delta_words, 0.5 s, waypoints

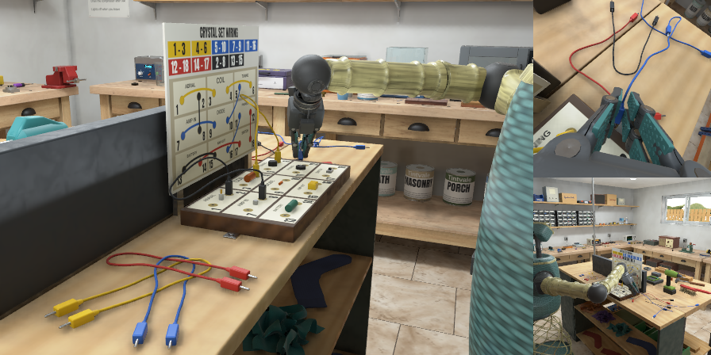R 89 280 1274, -4 82 57, 100 0 7, 12. Base. Camera 1219, 0 27 96, 100 -2 0

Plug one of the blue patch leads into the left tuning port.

R up 15 near 21 tipnear 12 close 3 B500500500
